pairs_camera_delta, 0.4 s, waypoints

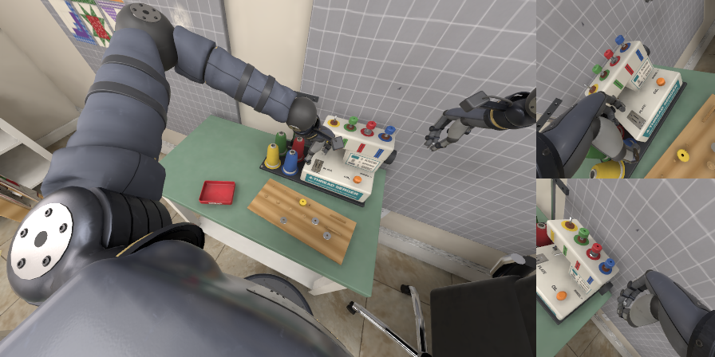R 458 -96 495, 0 59 81, 13 -80 58, 3, tips 15 36 124, 24 54 125, 6 54 125, -10 43 56, -22 42 51. L 164 -75 596, 0 58 81, -78 51 -36, 46, tips 15 -6 122, 15 -90 124, 6 -44 74, -10 -41 66, -22 -39 60. Base. Head 32 54. Camera 631, 0 -58 -81

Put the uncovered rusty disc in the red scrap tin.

R: position x=+0 y=+0 z=+0 grip=-3 thumb thumb_x=+0 thumb_y=+7 thumb_z=-2 index index_x=-1 index_y=-4 index_z=-1 middle middle_x=+0 middle_y=-4 middle_z=-2 ring ring_x=-1 ring_y=+0 ring_z=+0 little little_x=+1 little_y=-1 little_z=+0 | L: position x=+29 y=-83 z=-27 grip=-19 thumb thumb_x=-1 thumb_y=-10 thumb_z=-12 index index_x=+0 index_y=+11 index_z=-12 middle middle_x=+0 middle_y=+0 middle_z=-1 ring ring_x=+0 ring_y=+0 ring_z=+0 little little_x=+1 little_y=+0 little_z=-1 | base forward=+0 left=+0 turn_left=+0.0 | head pan=-0.1 tilt=-0.1
